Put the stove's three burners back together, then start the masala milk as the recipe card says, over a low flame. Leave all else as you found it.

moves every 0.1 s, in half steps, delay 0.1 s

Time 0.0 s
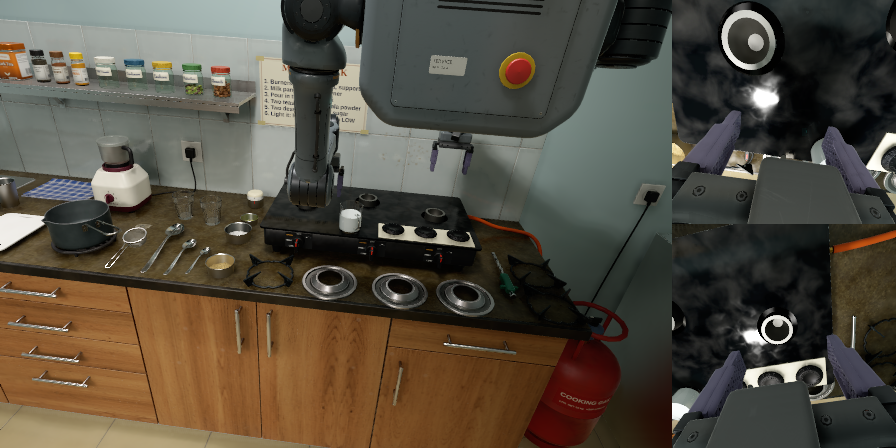C528 R600608554500600500599500489094e642513501 L498628538500600500599500489094e492582448

hold
R500494500 L500494500
R500480500e500482500 L500480500e500482500
R500466500e500466500 L500466500e500464500
R499462502e497460501 L499462502e500456500
R500472500e497468501 L500472500e500466500
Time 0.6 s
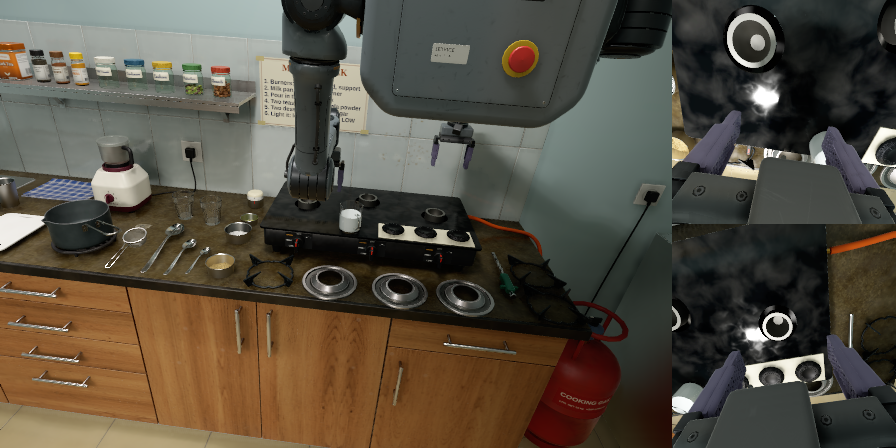C528 R600602555500600500599500489094e643507501 L498621538500600500599500489094e492576448

R500486500 L500486500e500484500
hold
hold
L500498500
R500498500
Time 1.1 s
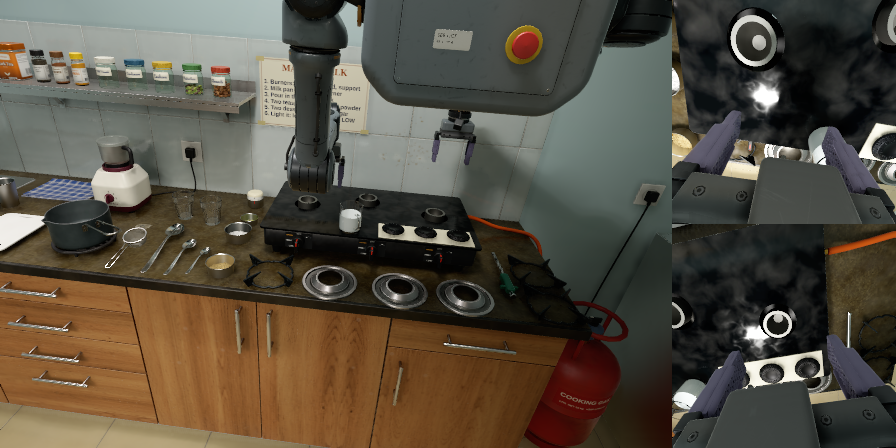C528 R600600554500600500599500489094e642505501 L498619538500600500599500489094e492574448

hold
B503507500
B508520500
B512531500
B513534500
B509526500
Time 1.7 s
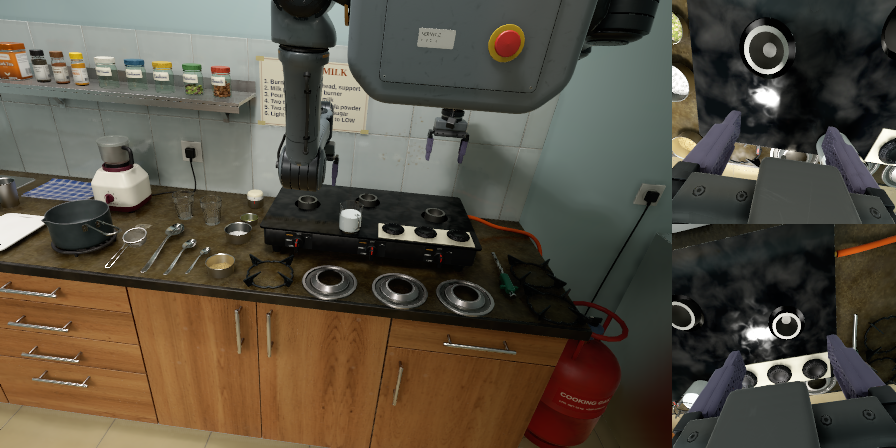C528 R593600558500600500599500489094e635505505 L491619542500600500599500489094e485574452

hold
hold
hold
hold
hold
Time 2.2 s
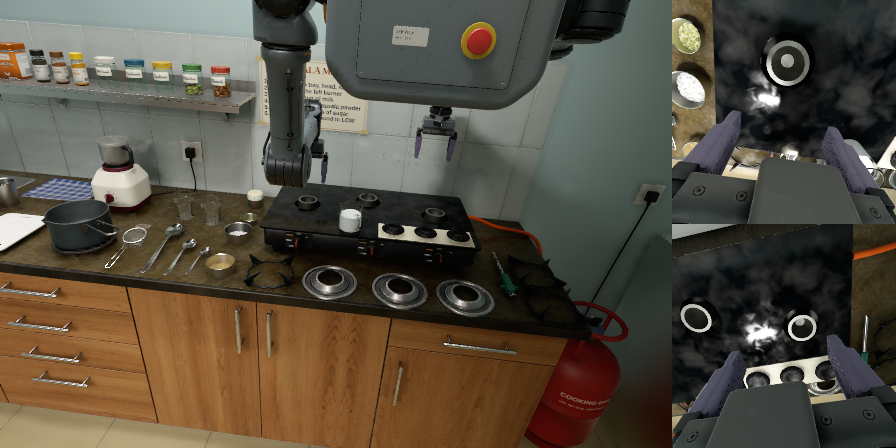C528 R587600561500600500599500489094e629505508 L486619545500600500599500489094e479574455

hold
R502502497500500500460 L501502496500500500460
R506512477500504500460 L502510480500494500460
R514526451500510500460 L504520459500488500460
R524542422500514500500 L506534431500482500500
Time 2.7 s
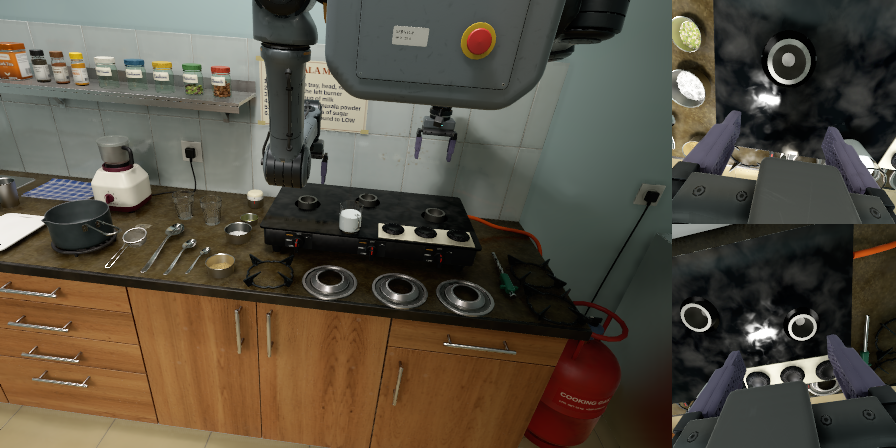C528 R588602558500600500599500487094e634507506 L485621542500600500600500493094e478575450

R530552404500518500500 L508544411500476500500
R529556394500520500460e570532451 L509550399500474500460
R530556392500522500460e564530449 L509550399500472500460
R532556393499522502466e559532446 L508550401500472500466
R532558393499520502500e554532443 L508550401500474500500
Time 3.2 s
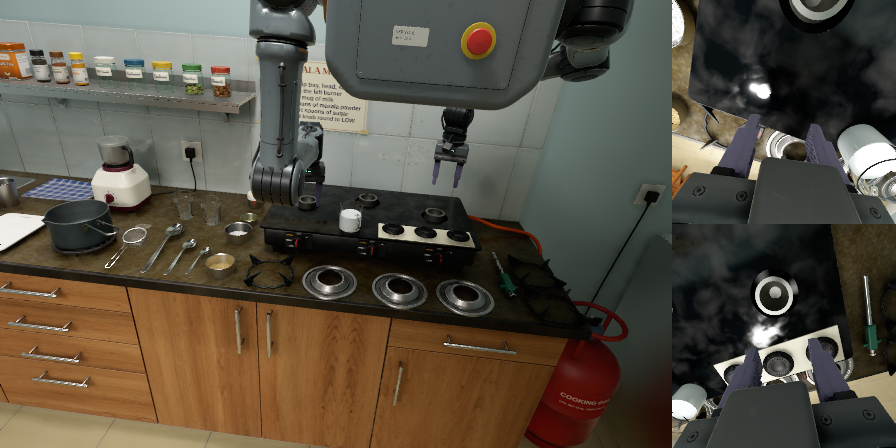C528 R595615534500600501596500471054e649514495 L487632520500600500599500514054e476574430

R530558392500520500500e549528444 L509552402500474500500
R530558392500520500500 L509554402500474500500
R532558393500520500500 L509558402500474500500
R532558393500520500500 L508560404500474500500
R531560395500520500500 L507558408500474500500
